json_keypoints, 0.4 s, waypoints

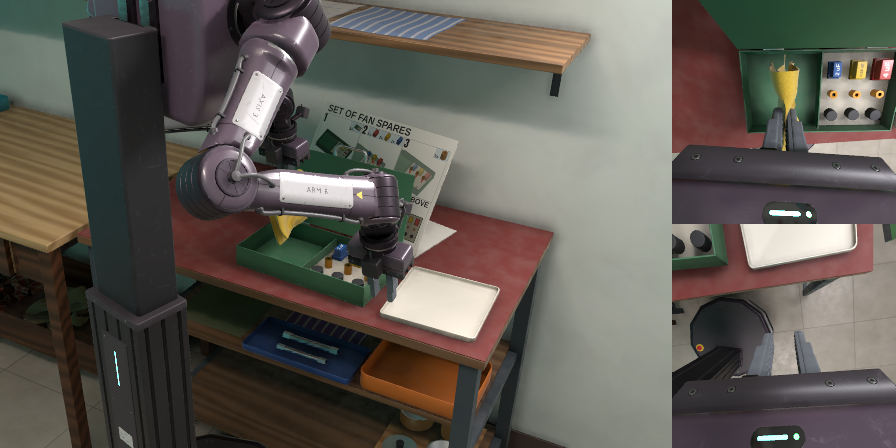R 202 -340 932, 25 5 -97, 20 -98 0, 24. L 348 56 978, 16 2 -99, 10 -100 -1, 4. Base. Camera -776 -1047 1702, 68 57 -46, 66 -75 3
{"right": {"points": [171.8, -346.0, 1047.9, 197.1, -318.0, 931.9, 206.0, -361.4, 931.8]}, "left": {"points": [328.6, 53.3, 1096.7, 349.3, 44.3, 978.3, 347.0, 68.0, 978.4]}, "base": [0.0, 0.0, 0.000]}

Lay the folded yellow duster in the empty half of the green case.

{"right": {"points": [172.3, -346.6, 1047.6, 197.5, -318.5, 931.6, 206.4, -361.9, 931.4]}, "left": {"points": [333.9, 12.7, 1086.8, 356.7, 4.3, 968.6, 351.7, 29.1, 968.5]}, "base": [0.0, 0.2, 0.000]}
